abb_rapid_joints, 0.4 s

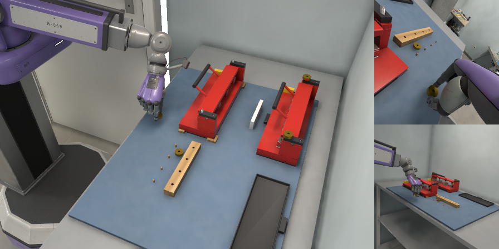R joints -21 77 36 -36 -85 106, 556 79 51, 0 0 -100, 20 -98 0, 5, tips 15 27 122, 16 63 122, 7 31 73, -8 28 67, -16 30 58. Torso joints 668. Base. Camera 1026 -629 820, -33 64 -69, 89 46 0
MoveAbsJ [-21.4,77.1,36.1,-36.3,-85.5,105.7], vmax, fine, tool0;
g_MoveTo 5.1;
Set_thumb [14.7,27.0,121.9];
Set_index [15.6,62.7,122.3];
Set_middle [6.6,31.4,72.9];
Set_ring [-7.8,27.8,67.0];
Set_little [-16.1,30.0,58.0];
Set_torso [668.1];
Set_base [0.0,0.0,0.0];

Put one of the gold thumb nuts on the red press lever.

MoveAbsJ [-18.7,85.8,25.0,-35.8,-75.6,78.0], vmax, fine, tool0;
g_MoveTo 0.0;
Set_thumb [16.0,39.5,118.6];
Set_index [17.0,53.1,120.1];
Set_middle [6.6,32.2,70.4];
Set_ring [-7.8,28.5,63.9];
Set_little [-16.1,31.0,57.6];
